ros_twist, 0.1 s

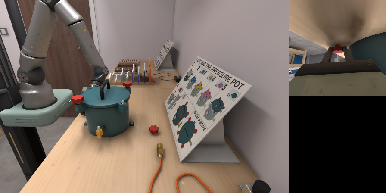R 341 -112 20, -19 -67 -72, 96 -27 0, 37. Base. Camera 619 -741 396, 0 91 -42, 100 1 1

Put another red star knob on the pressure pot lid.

twist: {linear: {x: 0.011, y: 0.050, z: 0.060}, angular: {x: 0.00, y: 0.00, z: 0.00}}
gripper: {position: 0.000}
cmd_vel: {linear: {x: 0.000, y: 0.000}, angular: {z: 0.00}}
